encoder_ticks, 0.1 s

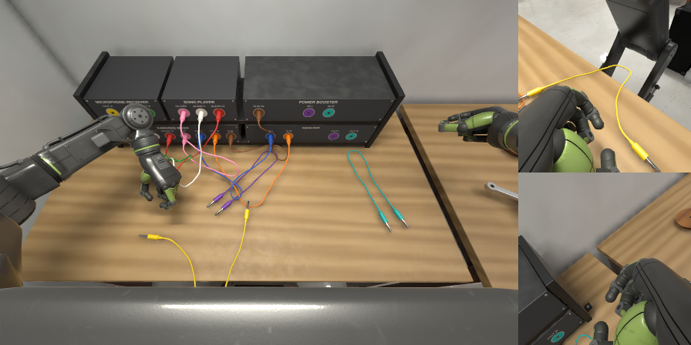R joints 73 99 -84 120 -129 38 -62, 462 -430 262, 54 52 -66, 56 -81 -18, 14, tips 17 26 106, 17 67 108, 6 43 74, -10 40 66, -22 39 59. L joints 52 47 -67 83 106 -108 -69, 322 273 100, -51 30 -81, 46 89 4, 14, tips 17 -27 106, 17 -68 107, 6 -44 74, -10 -40 66, -21 -39 59. Torso joints 445. Base. Head 0 58. Camera 90 -1 639, 52 0 -85, 0 -100 0
2884,3174,1090,3414,585,2477,1342,14,17,26,106,17,67,108,6,43,74,-10,40,66,-22,39,59,2643,2586,1281,2988,3255,821,1262,14,17,-27,106,17,-68,107,6,-44,74,-10,-40,66,-21,-39,59,445,0,0,2048,2049,2711

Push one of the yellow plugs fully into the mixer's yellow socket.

2883,3174,1089,3414,584,2476,1342,14,17,27,107,17,67,108,6,44,74,-10,41,66,-21,39,60,2706,2575,1133,3032,3236,832,1147,15,16,-26,106,17,-68,108,6,-44,74,-10,-40,66,-21,-39,59,446,0,0,2048,2049,2711
